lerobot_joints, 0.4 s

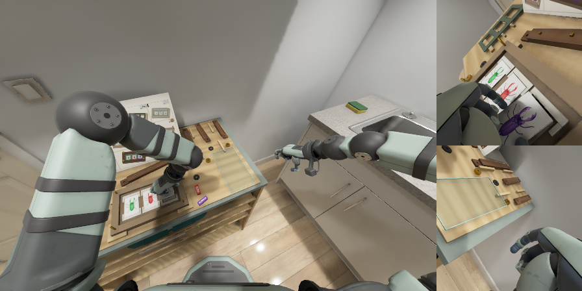R joints 152 53 16 117 23 -10 -68, 479 -267 970, -1 0 -100, 82 58 0, 39, tips 12 4 96, 13 74 97, 6 36 62, -8 34 55. L joints 126 0 34 111 65 -31 112, 407 208 895, 10 0 -99, 41 -91 4, 29, tips 13 -11 91, 13 -69 92, 6 -37 53, -9 -36 47. Torso joints 717. Base. Head 0 47. Camera 134 -2 1450, 68 0 -73, 0 -100 0
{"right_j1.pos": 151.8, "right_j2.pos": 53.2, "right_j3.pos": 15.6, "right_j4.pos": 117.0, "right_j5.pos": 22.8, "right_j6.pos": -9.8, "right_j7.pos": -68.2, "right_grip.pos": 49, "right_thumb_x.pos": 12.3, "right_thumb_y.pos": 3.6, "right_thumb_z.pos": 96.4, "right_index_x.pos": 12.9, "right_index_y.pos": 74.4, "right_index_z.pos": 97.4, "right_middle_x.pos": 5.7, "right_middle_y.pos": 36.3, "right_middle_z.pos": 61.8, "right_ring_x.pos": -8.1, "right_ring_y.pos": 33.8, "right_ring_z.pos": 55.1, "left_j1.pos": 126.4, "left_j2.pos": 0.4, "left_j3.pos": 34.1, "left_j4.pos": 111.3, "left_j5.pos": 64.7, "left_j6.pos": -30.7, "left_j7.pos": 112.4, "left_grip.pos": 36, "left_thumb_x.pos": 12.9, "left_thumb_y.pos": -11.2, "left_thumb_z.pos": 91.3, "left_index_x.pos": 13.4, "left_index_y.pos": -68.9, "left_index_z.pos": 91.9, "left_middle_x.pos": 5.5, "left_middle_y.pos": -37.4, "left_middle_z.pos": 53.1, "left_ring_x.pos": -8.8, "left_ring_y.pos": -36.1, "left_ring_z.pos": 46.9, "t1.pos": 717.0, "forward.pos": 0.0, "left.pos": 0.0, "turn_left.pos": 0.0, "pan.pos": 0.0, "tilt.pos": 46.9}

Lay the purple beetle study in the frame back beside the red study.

{"right_j1.pos": 151.8, "right_j2.pos": 53.2, "right_j3.pos": 15.6, "right_j4.pos": 117.0, "right_j5.pos": 22.7, "right_j6.pos": -9.8, "right_j7.pos": -68.2, "right_grip.pos": 49, "right_thumb_x.pos": 12.2, "right_thumb_y.pos": 3.6, "right_thumb_z.pos": 96.4, "right_index_x.pos": 13.1, "right_index_y.pos": 74.3, "right_index_z.pos": 97.0, "right_middle_x.pos": 5.7, "right_middle_y.pos": 36.6, "right_middle_z.pos": 61.2, "right_ring_x.pos": -8.1, "right_ring_y.pos": 33.8, "right_ring_z.pos": 54.3, "left_j1.pos": 125.1, "left_j2.pos": 1.2, "left_j3.pos": 34.5, "left_j4.pos": 113.2, "left_j5.pos": 63.6, "left_j6.pos": -26.5, "left_j7.pos": 116.9, "left_grip.pos": 17, "left_thumb_x.pos": 12.9, "left_thumb_y.pos": -15.3, "left_thumb_z.pos": 89.9, "left_index_x.pos": 13.9, "left_index_y.pos": -62.6, "left_index_z.pos": 90.8, "left_middle_x.pos": 5.5, "left_middle_y.pos": -36.9, "left_middle_z.pos": 53.4, "left_ring_x.pos": -8.8, "left_ring_y.pos": -35.7, "left_ring_z.pos": 47.3, "t1.pos": 717.0, "forward.pos": 0.0, "left.pos": 0.0, "turn_left.pos": 0.0, "pan.pos": 0.0, "tilt.pos": 46.9}
